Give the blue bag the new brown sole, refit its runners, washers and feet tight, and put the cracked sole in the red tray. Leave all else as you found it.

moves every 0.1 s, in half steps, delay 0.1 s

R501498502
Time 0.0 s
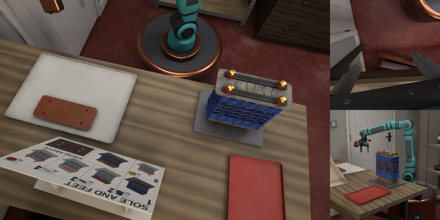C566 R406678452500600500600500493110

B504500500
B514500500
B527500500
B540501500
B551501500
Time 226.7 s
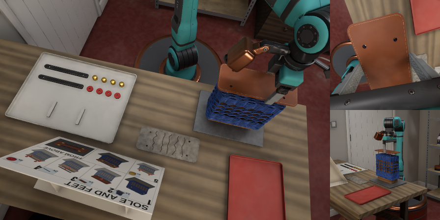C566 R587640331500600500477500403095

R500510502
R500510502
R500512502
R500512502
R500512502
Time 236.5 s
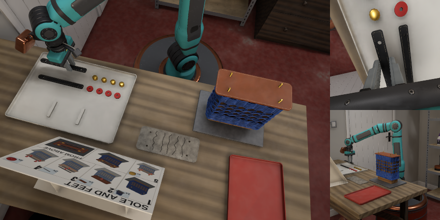C566 R415692382500600500475500403019

R575384482
R588394479
R599406475
R606414473
R613424471
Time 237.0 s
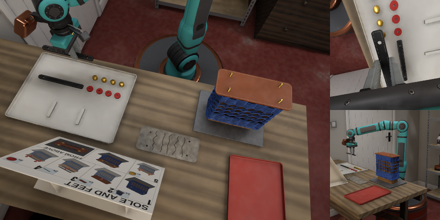C566 R430668378500600500475500403019

R619432470
R623440469
R627446470
R628452468
R630458469
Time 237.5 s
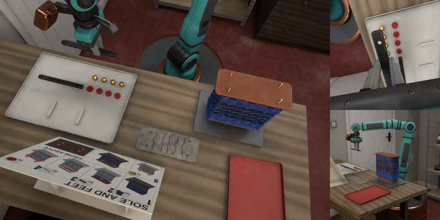C566 R452654372499600500475500403019

R630464467
R632468467
R633470465499498498500
R633472465
R633476465
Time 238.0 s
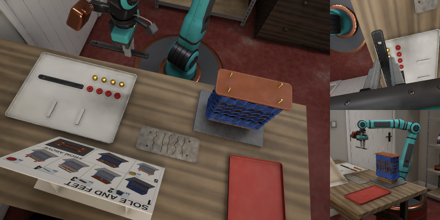C566 R483645365499600500475500403019

R632478467
R634482466
R634484466
R635486464
R634488466
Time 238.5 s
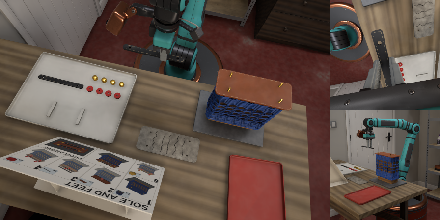C566 R511641358499600500476500403019

R635490464
R635492464
R635492464
R637494464
R637494464
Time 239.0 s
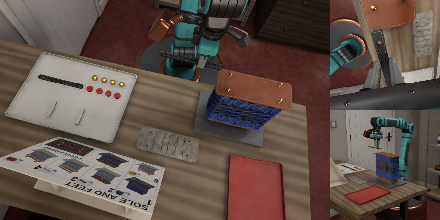C566 R540639350499600500476500403019

R637498464
R637498464500498498500
R637498464
R633500465
R623502469
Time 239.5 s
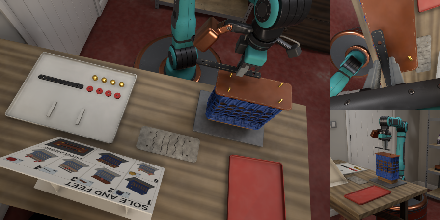C566 R568638343499600500476500403019

R599508475
R572512483
R542512490
hold
hold
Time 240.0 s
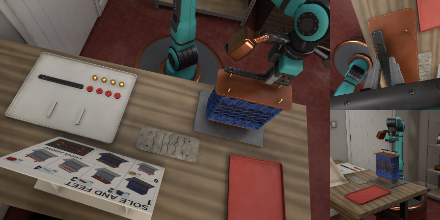C566 R587639338499600500477500403019

hold
hold
hold
hold
R498498501
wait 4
R499500504
R499502504
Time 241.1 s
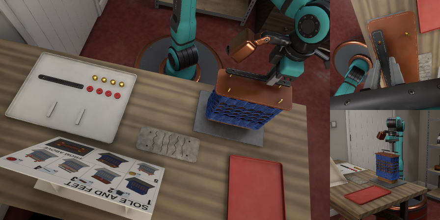C566 R588640338500600500477500403019

R499506504
R500510502
R500512502
R500512502
R500512502
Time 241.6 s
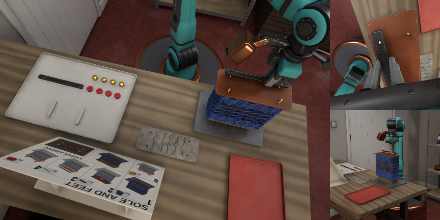C566 R588642338500600500477500403019

R500512502
R500512502
R500512502
R500508502
R500504502
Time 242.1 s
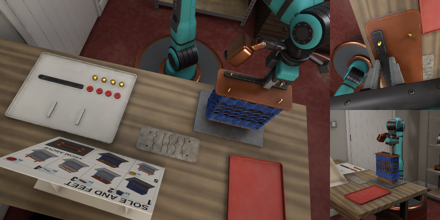C566 R588645338500600500477500403019

hold
hold
R500498502
hold
hold
hold
R500498502500500500515
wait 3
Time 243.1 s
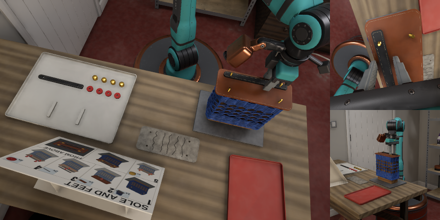C566 R589645338500600500477500403034

R500494502
R495472503
R486446505
R451440513
R413454519
R380474525
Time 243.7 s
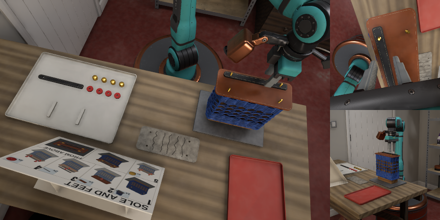C566 R586639338500600500477500403034

R368490526
R363496527
R361500527
R361502529
R361504529
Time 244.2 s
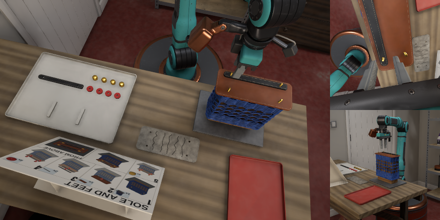C566 R562636343501600500477501403034

R361504529
R361506527
R361506527
R361508529499502504500
R361510529
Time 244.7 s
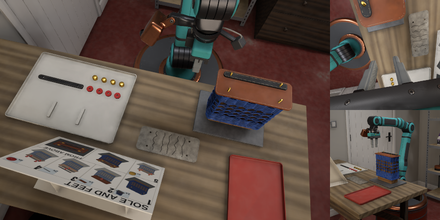C566 R530637348501600500477501403034

R361512529
R361514527
R361516527
R363518527
R363520529
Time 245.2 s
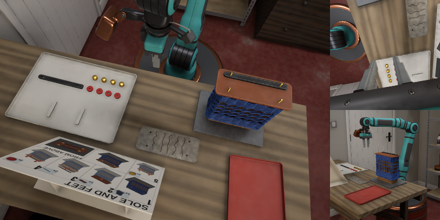C566 R500640353501600500476500403034

R363524529
R361526529501502502500
R363530527
R363534527
R366538526
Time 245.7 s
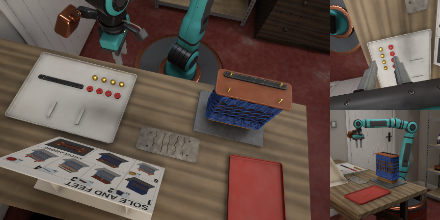C566 R471645358501600500476500403034

R368542526
R369548527
R373554528
R376562526
R381568523
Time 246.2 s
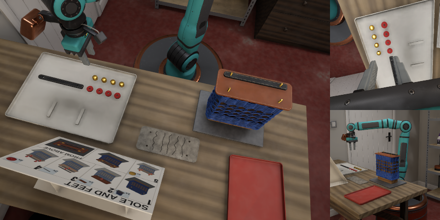C566 R444654363501600500476500403034

R387578523
R394586521
R406598520
R418608516500502502500
R436618515
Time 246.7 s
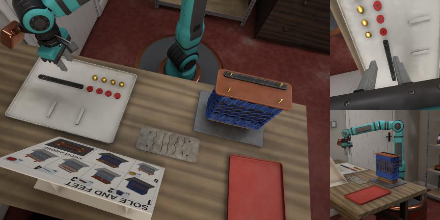C566 R420671367501600500476500403034

R454620511
R471608507
R484588504
R495554503
hold
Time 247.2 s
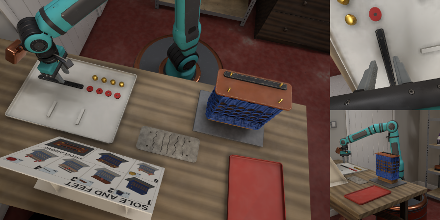C566 R410693369501600500475500403034

hold
hold
R502498500
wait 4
R504496501
hold
hold
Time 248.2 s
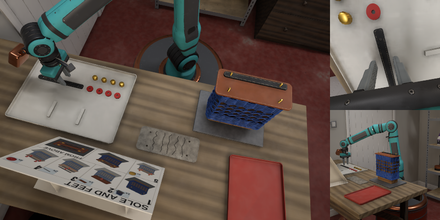C566 R409698369500600500475500403034

hold
R500514502
R500530502
R500540500
R502536500
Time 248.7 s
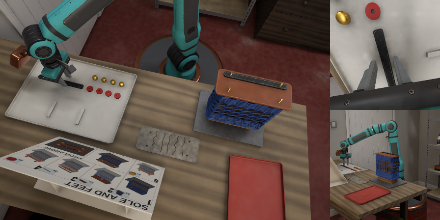C566 R409701369500600500475500403034

R502522500
R501510502
hold
hold
hold
R502496500500500500466
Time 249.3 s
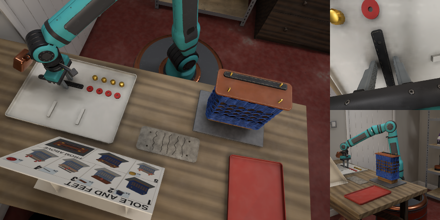C566 R409706369500600500475500403034

hold
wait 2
R501498502
hold
hold
R504466501
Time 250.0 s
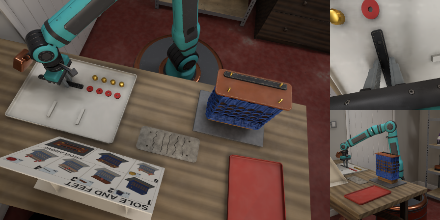C566 R409705369500600500475500403019

R506432500
R515396498
R526380494
R542374490500498500500
R557376488
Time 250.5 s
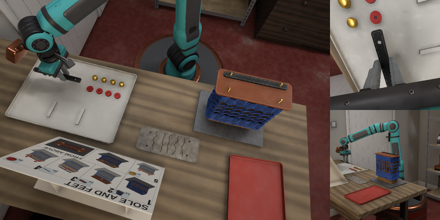C566 R411691369500600500475500403019

R574384484
R588392479
R599404475
R606414473
R614424473
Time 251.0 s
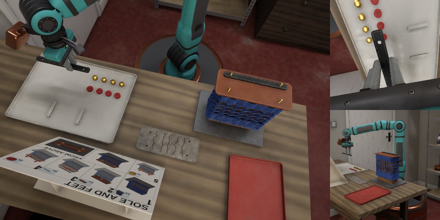C566 R427668365500600500475500403019

R619432470
R623440469
R625446470
R628452468
R630458469
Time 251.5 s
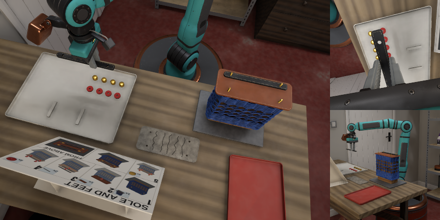C566 R454652358499600500475500403019

R632462467
R632466467
R633470465
R633474465
R633476465
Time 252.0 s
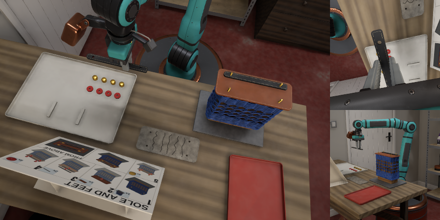C566 R479645352499600500475500403019

R634478466499498498500
R634480466
R634484466
R634486466
R635488464
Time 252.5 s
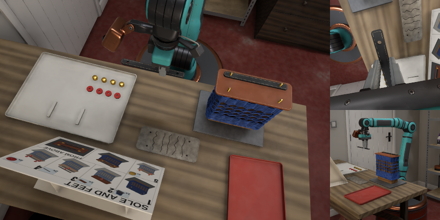C566 R510641344499600500476500403019

R635488464
R635492464
R637494464
R637494464
R637494464
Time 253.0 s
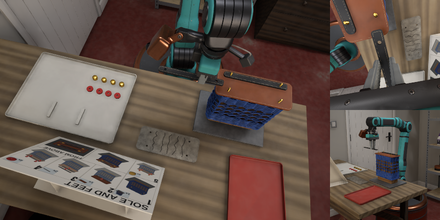C566 R539639336499600500476500403019

R635496464
R635498464
R635498464
R633500465500498498500
R623502469
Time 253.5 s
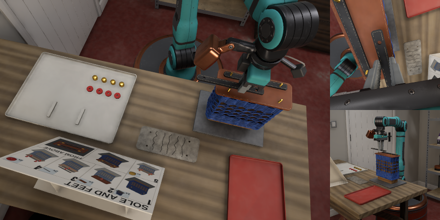C566 R565638330499600500476500403019

R601508476
R573512481
R542510490
hold
hold
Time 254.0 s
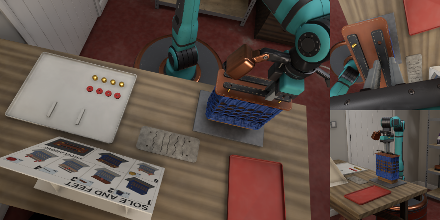C566 R585639325499600500477500403019

R500500500
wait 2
R500498502
hold
R497498503
hold
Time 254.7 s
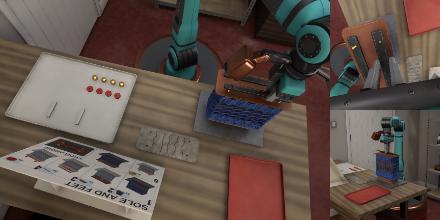C566 R585640324500600500477500403019

hold
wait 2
R500500502
R500502502
R500506502
R500508502
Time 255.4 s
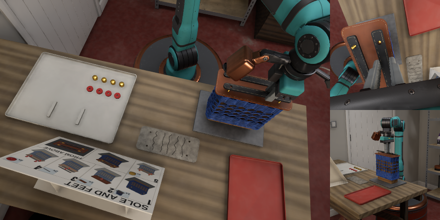C566 R585640324500600500477500403019

R498510501
R498512501
R500512502
R499512504500502500500
R499512504
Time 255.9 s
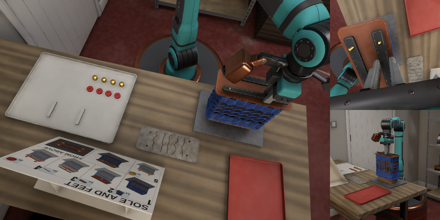C566 R585643324500600500477500403019

R500512502
R500508502
hold
hold
R500498502500500500520
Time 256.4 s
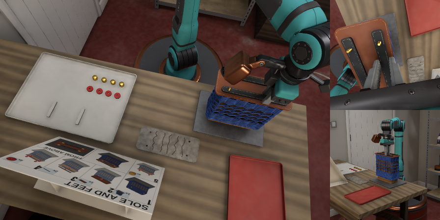C566 R585645325500600500476500403019

hold
hold
hold
R498496501
R495472503
R486446505
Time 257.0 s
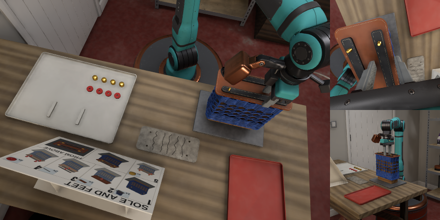C566 R585645324500600500476500403039

R453440515
R415452526
R384474533
R371488538
R367500537
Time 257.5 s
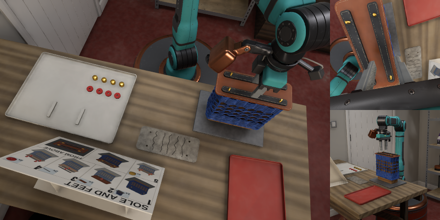C566 R571636328500600500476500403039

R367502539
R367506539
R367508539
R367512539
R367514537
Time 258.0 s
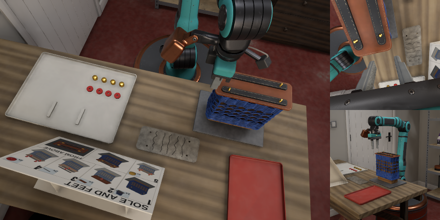C566 R542637335501600500476500403039

R369518537
R369522537
R369528537500502502500
R369532537
R371538536
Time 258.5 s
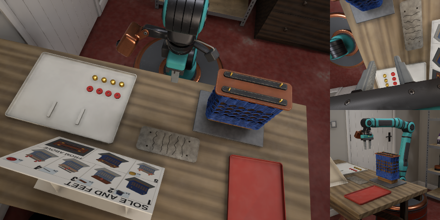C566 R515642342501600500476500403039

R373544536
R376552535
R378558535
R384568533
R391578532
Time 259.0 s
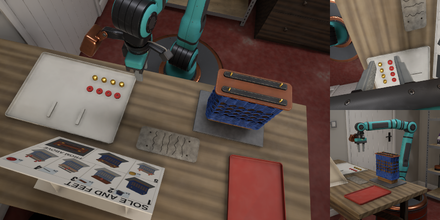C566 R491651348502600500476500403039

R400590528
R409600526
R422610522
R435616519
R451622514
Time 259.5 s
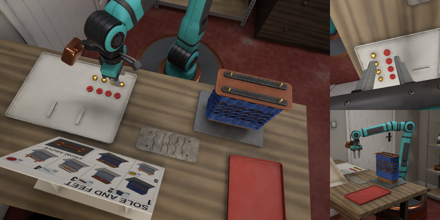C566 R468673354501600500476500403039

R466622512
R479608509500502502500
R490588506
R497554503
R500526502
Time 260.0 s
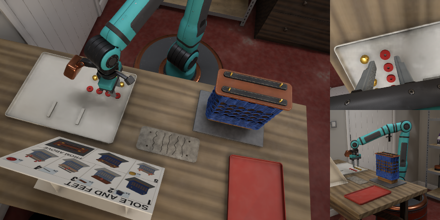C566 R462696356501600500475500403039

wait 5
R502498500
hold
hold
R502514500
R501530502
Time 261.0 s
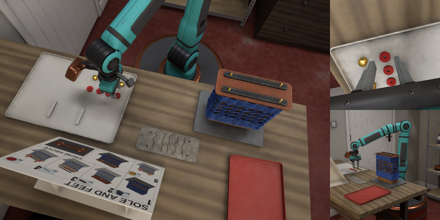C566 R462698356500600500475500403039

R501540502
R500536502
R501524502
hold
hold
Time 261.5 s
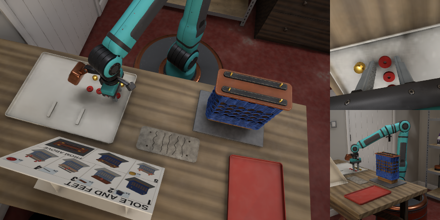C566 R462705356501600500475500403039

hold
R502498500500500500461
hold
hold
hold
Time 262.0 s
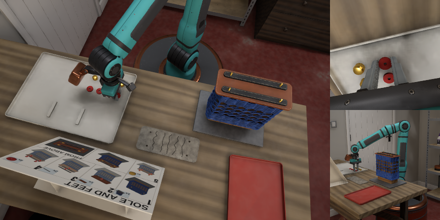C566 R462706356501600500475500403026

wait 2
R501468502
R504434501
R510398501
R521380499
R532372496
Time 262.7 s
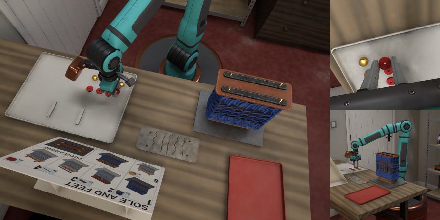C566 R463694356500600500475500403026

R545372495
R560378492500498500500
R575386490
R588396487
R597406485
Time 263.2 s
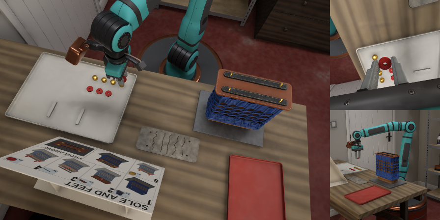C566 R474669354499600500475500403026

R605416485
R613424485
R620432483
R622440481
R626448482
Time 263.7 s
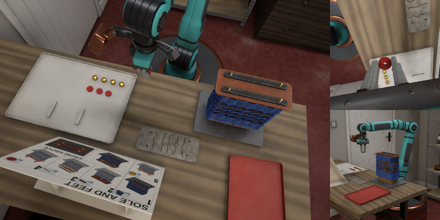C566 R497652351499600500475500403026

R629456481
R631462481
R631466479
R633470480
R635474480500498498500
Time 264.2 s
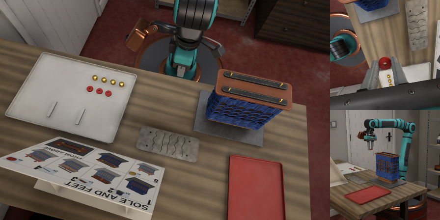C566 R524643346499600500475500403026

R635478480
R635482480
R637486481
R637488481
R637490481
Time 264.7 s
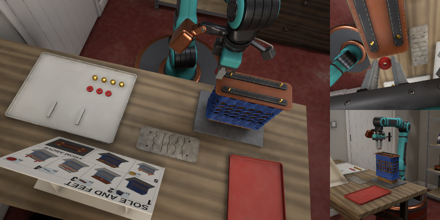C566 R550639343498600500476500403026

R637494479
R637496479
R637498479
R633498480
R624502482
